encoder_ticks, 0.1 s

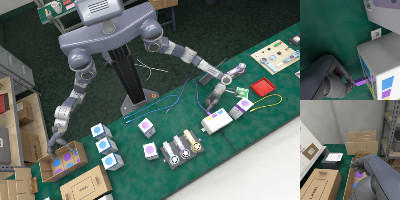R joints 94 38 -61 118 11 -84 90, 426 -517 247, 71 -2 -71, -3 -100 0, 93, tips 15 -7 124, 21 101 125, 3 100 125, -13 101 122, -27 98 106. L joints 72 51 -65 44 95 -84 76, 498 409 38, 45 -89 -9, 2 -10 100, 0, tips 11 -45 123, 17 -51 126, 7 -44 64, -10 -41 58, -21 -40 52. Torso joints 601. Base. Camera 766 -14 1111, -44 7 -90, 39 91 -12
3114,2486,1358,3396,2177,1094,3073,93,15,-7,124,21,101,125,3,100,125,-13,101,122,-27,98,106,2866,2630,1304,2546,3125,1096,2908,0,11,-45,123,17,-51,126,7,-44,64,-10,-41,58,-21,-40,52,601,0,0,2048

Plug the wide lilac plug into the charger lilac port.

3112,2487,1358,3394,2176,1094,3074,93,15,-7,124,21,101,125,4,101,125,-12,101,122,-28,101,104,2853,2637,1310,2533,3129,1097,2907,0,18,-70,111,22,-23,111,7,-45,62,-10,-41,57,-21,-41,51,601,0,0,2048
